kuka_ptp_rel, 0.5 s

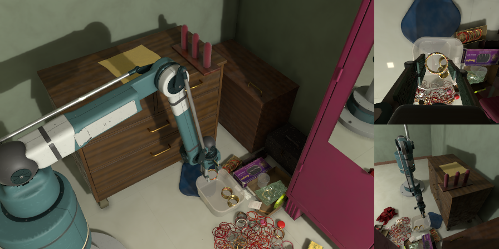R joints 41 84 167 0 80 -85, 688 -563 225, 13 -11 -99, 70 -70 17, 68. Torso joints 50. Camera -482 -645 1807, 69 14 -71, 20 -98 1

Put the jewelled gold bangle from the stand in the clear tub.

PTP_REL {A1 0.00, A2 -0.29, A3 -0.05, A4 0.00, A5 0.01, A6 0.00}
GRIP(59.8)
SET_torso({t1 -32.1})
